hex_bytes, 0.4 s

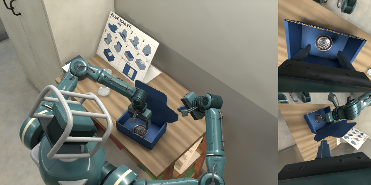R 184 1046 788, -45 78 43, -57 -62 53, 0. L 3 1259 860, 1 100 0, -83 1 56, 88. Base. Camera 1340, 0 76 65, 100 0 0

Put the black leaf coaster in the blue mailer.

800800800800800800FF57E0BF56A57FE7F97D7242800800800
